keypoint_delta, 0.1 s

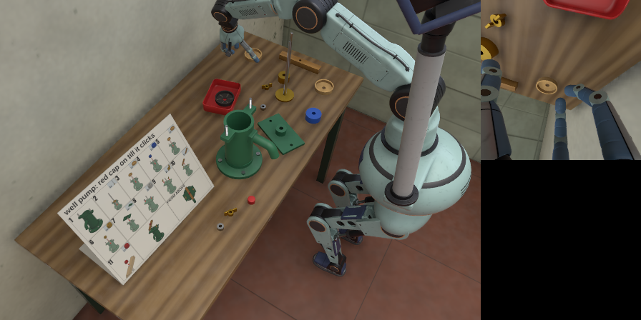R -21 1061 1326, 13 94 32, -81 -8 58, 71, tips 0 -100 137, 13 8 147, -14 7 147. Base. Camera 1897, 0 80 60, 100 0 0

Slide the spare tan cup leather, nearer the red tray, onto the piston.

R513515517498495528491496500i500500500m500500500
